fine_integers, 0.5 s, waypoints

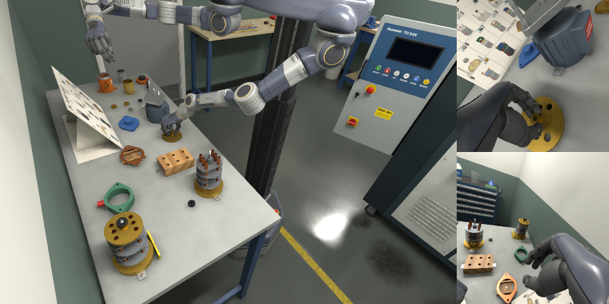R 423 -500 1212, -3 42 -91, 74 62 26, 16, tips 14 31 125, 24 62 126, 6 62 125, -10 40 66, -21 39 59. L 282 -352 843, 0 -4 -100, -50 87 -4, 13, tips 15 -31 124, 24 -58 125, 6 -59 125, -10 -40 59, -21 -40 54. Base. Camera 958 414 1613, -64 -40 -66, -59 81 8
42290,-49960,121169,-11618,-26376,-5593,1633,1447,3087,12481,2379,6227,12608,630,6214,12543,-982,4037,6624,-2114,3903,5918,28230,-35242,84283,8105,-30248,629,1309,1489,-3070,12362,2362,-5829,12522,625,-5929,12504,-977,-3997,5903,-2130,-3990,5386,0,0,0

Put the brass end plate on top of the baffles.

42326,-50004,121136,-11616,-26372,-5595,1638,1455,3092,12482,2335,6294,12609,628,6136,12548,-988,3994,6569,-2081,3879,5899,29016,-33240,87083,9088,-29986,577,0,1686,-4502,11916,2195,-5039,12253,598,-5237,12224,-979,-4096,5748,-2141,-4122,5140,1,6,0
